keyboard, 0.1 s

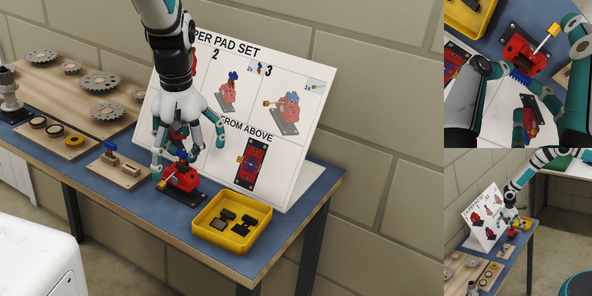R -60 563 802, 8 100 1, -62 4 78, 62, tips 0 -23 147, 82 -27 147, 12 18 145, -43 60 147, -71 -23 147. Base. Camera 662, 1 57 82, 100 -3 0

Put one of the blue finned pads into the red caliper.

> f3 x14
